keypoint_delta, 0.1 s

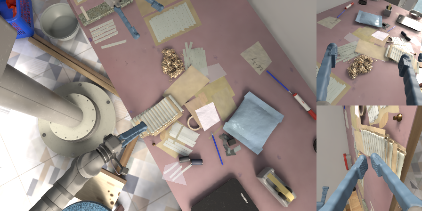R -64 951 108, 73 38 57, -23 92 -32, 7. L -37 786 460, 72 40 -56, -59 -6 -80, 124. Camera 1750, 0 98 20, 100 0 0

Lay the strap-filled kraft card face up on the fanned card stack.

R514470501483518512484522499 L500500500
